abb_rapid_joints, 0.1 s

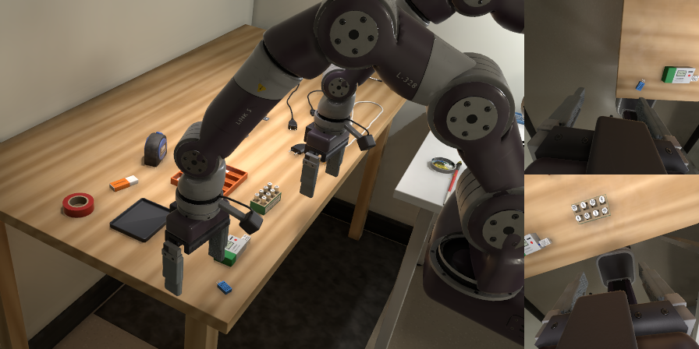R joints -27 20 40 85 0 35 27, 414 -12 111, 0 0 -100, 0 -100 0, 94. L joints 24 32 20 96 0 33 -24, 432 356 109, 0 0 -100, 0 -100 0, 94. Torso joints 716. Camera 16 866 731, 44 -71 -55, -81 -58 11
T_ROB_R: MoveAbsJ [-26.6,20.3,39.7,84.9,-0.1,35.1,26.6], vmax, fine, tool0;
T_ROB_R: g_MoveTo 94.0;
T_ROB_L: MoveAbsJ [24.2,32.3,19.6,95.6,0.1,32.5,-24.2], vmax, fine, tool0;
T_ROB_L: g_MoveTo 94.0;
Set_torso [715.9];

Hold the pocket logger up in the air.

T_ROB_R: MoveAbsJ [-26.5,20.0,39.4,85.1,-0.1,35.6,26.6], vmax, fine, tool0;
T_ROB_L: MoveAbsJ [24.1,31.7,19.4,95.6,0.1,33.3,-24.1], vmax, fine, tool0;
Set_torso [690.4];
